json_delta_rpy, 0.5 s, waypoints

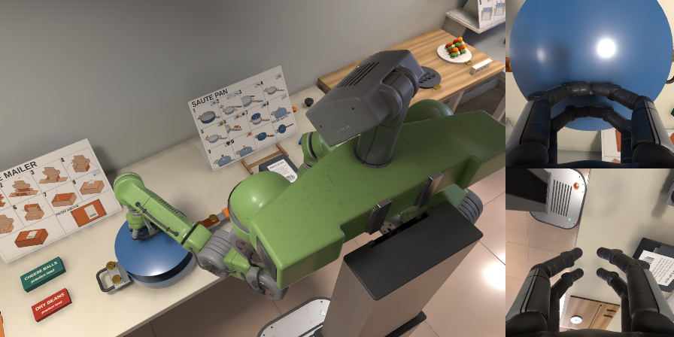R 328 -112 958, 0 0 -100, 95 32 0, 20, tips 19 -18 147, 18 18 146, -18 18 147, -18 -18 147. L 465 411 953, 5 -1 -100, -7 100 -2, 0, tips 18 9 132, 18 -7 131, -18 -5 129, -18 5 130. Base. Camera -282 394 2041, 58 -28 -77, -47 -88 -3

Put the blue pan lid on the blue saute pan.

{"right": {"rotation": {"roll": -0.2, "pitch": -0.1, "yaw": -0.1}, "thumb": {"thumb_x": 0.0, "thumb_y": 0.8, "thumb_z": -0.4}, "index": {"index_x": 0.0, "index_y": 0.1, "index_z": 0.0}, "middle": {"middle_x": 0.0, "middle_y": 0.3, "middle_z": 0.1}, "ring": {"ring_x": 0.0, "ring_y": -0.4, "ring_z": 0.1}}, "left": {"position": {"x": -3.5, "y": 1.9, "z": -16.0}, "rotation": {"roll": 0.0, "pitch": 0.1, "yaw": 0.0}, "thumb": {"thumb_x": 0.4, "thumb_y": -19.9, "thumb_z": -16.0}, "index": {"index_x": 1.0, "index_y": 28.7, "index_z": -26.9}, "middle": {"middle_x": 0.0, "middle_y": 25.8, "middle_z": -20.9}, "ring": {"ring_x": 0.0, "ring_y": -25.9, "ring_z": -21.0}}, "base": {"forward": 0.7, "left": 0.0, "turn_left": 0.0}}
